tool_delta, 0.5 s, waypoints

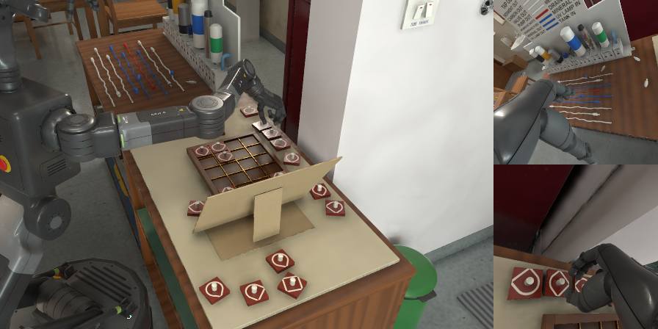R 91 845 1346, -1 100 -1, 100 1 7, 22, tips 15 28 124, 24 65 125, 7 66 125, -10 40 66, -22 39 60. L -538 512 1483, 0 100 0, -52 0 -86, 96, tips 15 12 123, 21 -106 124, 4 -106 125, -13 -107 122, -28 -104 102. Base. Camera 926, 1 61 79, 100 -1 0

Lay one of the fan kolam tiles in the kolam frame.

R505506504499501500500t500500500m500500500l500500500 L500501500500500500500 B500500500
